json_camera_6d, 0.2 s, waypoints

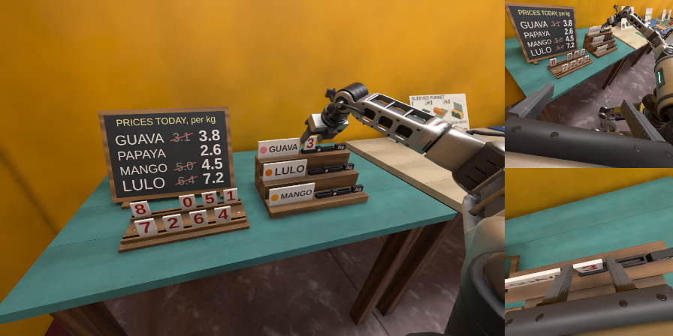R 208 -102 657, -16 34 93, 97 -11 21, 55. L -409 73 4, 55 8 83, 79 26 -55, 110. Head -33 29. Camera 421, 0 -87 -49
{"right": {"position": [0.208, -0.102, 0.657], "rotation": [-0.175, -0.935, 0.308, 0.971, -0.113, 0.210], "gripper": 0.055}, "left": {"position": [-0.409, 0.073, 0.004], "rotation": [0.266, -0.961, -0.080, 0.791, 0.265, -0.552], "gripper": 0.110}, "head": [-0.580, 0.507]}

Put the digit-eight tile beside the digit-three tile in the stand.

{"right": {"position": [0.208, -0.112, 0.632], "rotation": [-0.176, -0.935, 0.308, 0.971, -0.113, 0.211], "gripper": 0.055}, "left": {"position": [-0.408, 0.073, 0.004], "rotation": [0.267, -0.960, -0.080, 0.790, 0.265, -0.552], "gripper": 0.110}, "head": [-0.580, 0.507]}
